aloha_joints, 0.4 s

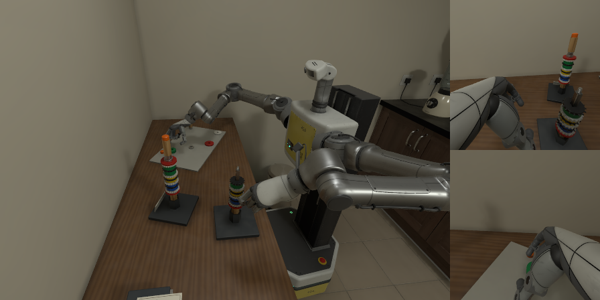R joints 61 77 -67 118 47 -51 105, 695 -287 81, 20 46 -87, 91 -41 0, 32, tips 14 18 123, 16 84 124, 7 47 81, -11 44 71. L joints 89 119 -84 118 -63 43 -148, 479 372 230, 8 -49 -87, -99 -16 0, 32, tips 14 -17 123, 16 -84 124, 7 -47 80, -11 -43 71. Torso joints 563. Base. Camera 691 834 710, -21 -83 -52, -97 23 2
[1.546, 2.079, -1.470, 2.060, -1.100, 0.751, -2.579, 0.30, 0.014, -0.017, 0.123, 0.016, -0.084, 0.124, 0.007, -0.047, 0.080, -0.011, -0.043, 0.071, 1.066, 1.353, -1.163, 2.052, 0.818, -0.893, 1.834, 0.30, 0.014, 0.018, 0.123, 0.016, 0.084, 0.124, 0.007, 0.047, 0.081, -0.011, 0.044, 0.071, 0.563, 0.000, 0.000, 0.000]

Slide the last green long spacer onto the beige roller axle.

[1.544, 2.079, -1.471, 2.061, -1.102, 0.749, -2.580, 0.30, 0.014, -0.017, 0.123, 0.016, -0.084, 0.124, 0.007, -0.047, 0.079, -0.011, -0.043, 0.071, 1.015, 1.351, -1.189, 1.957, 0.760, -0.822, 1.862, 0.30, 0.015, 0.017, 0.123, 0.017, 0.083, 0.124, 0.007, 0.047, 0.081, -0.011, 0.044, 0.071, 0.564, 0.000, 0.000, 0.000]
